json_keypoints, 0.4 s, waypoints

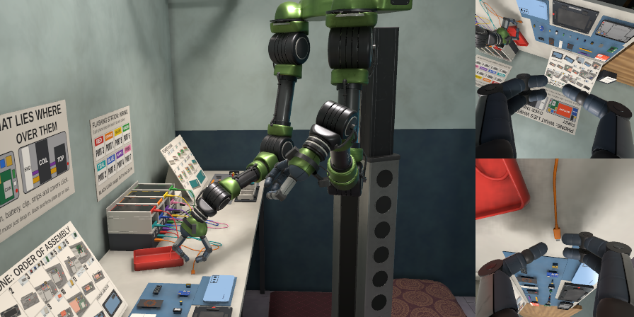R 531 4 39, 14 18 -97, -97 23 -10, 20, tips 0 -19 130, 12 18 131, -12 18 131. L 425 450 396, 56 -47 -68, 41 87 -26, 20, tips 0 19 129, 12 -18 130, -12 -18 131. Base. Camera 812 1474 735, -29 -93 -23, -95 30 -3
{"right": {"points": [514.1, -17.3, 155.8, 550.0, -0.3, 40.8, 511.3, 8.8, 37.0], "thumb": [0.0, -18.9, 129.8], "index": [11.5, 17.9, 131.0], "middle": [-11.5, 18.4, 130.7]}, "left": {"points": [357.7, 506.4, 477.1, 433.6, 467.6, 390.3, 417.1, 432.5, 400.8], "thumb": [0.0, 19.2, 129.4], "index": [11.5, -17.9, 130.3], "middle": [-11.5, -18.3, 130.5]}, "base": [0.0, 0.0, 0.000]}

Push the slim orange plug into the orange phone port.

{"right": {"points": [514.3, -14.8, 123.3, 550.2, 2.4, 8.3, 511.2, 11.3, 4.4], "thumb": [0.0, -19.0, 130.2], "index": [11.5, 18.3, 131.0], "middle": [-11.5, 18.7, 130.6]}, "left": {"points": [358.1, 506.3, 477.1, 433.8, 467.5, 390.2, 417.4, 432.6, 400.7], "thumb": [0.0, 19.6, 130.0], "index": [11.5, -18.4, 130.2], "middle": [-11.5, -18.3, 130.4]}, "base": [0.1, -0.1, 0.000]}
